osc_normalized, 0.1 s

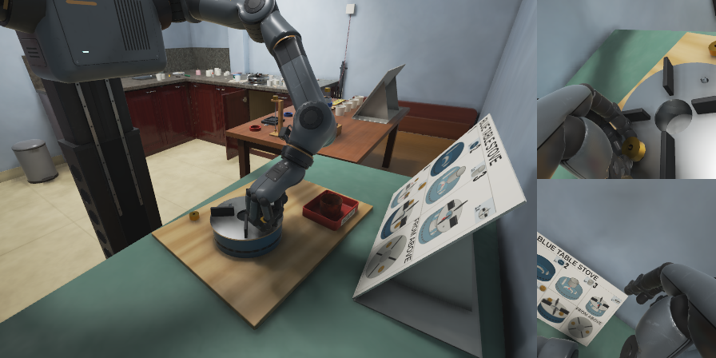R 599 68 557, 0 0 -100, 100 0 0, 96, tips 17 -13 122, 29 106 123, 6 107 125, -18 107 121. L 565 -16 81, 1 0 -100, 35 94 1, 4, tips 8 -38 120, 25 -63 124, 6 -54 121, -14 -43 57. Camera 823 -385 424, -50 73 -47, 83 56 -1

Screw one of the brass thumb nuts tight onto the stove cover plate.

[0.000, 0.000, 0.000, 0.000, 0.000, 0.000, -1.00, 0.000, 0.000, 0.000, 0.000, 0.000, 0.000, 0.000, 0.000, 0.000, 0.000, 0.000, 0.000, 0.000, 0.000, 0.000, 0.000, 0.000, 0.000, 1.00, -0.049, 0.093, 0.028, 0.006, -0.094, 0.034, 0.000, -0.013, 0.011, 0.000, 0.000, 0.000]
